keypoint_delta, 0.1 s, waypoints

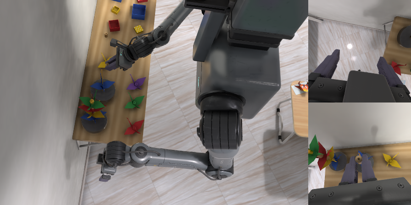R -53 1421 798, -64 77 -1, -1 0 100, 15. L -49 1455 367, -20 98 2, 8 0 100, 94. Base. Camera 2484, 9 91 41, 100 -10 0

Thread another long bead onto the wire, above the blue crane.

R481502499499500505499500496 L499500501502501498502499498 B500501500
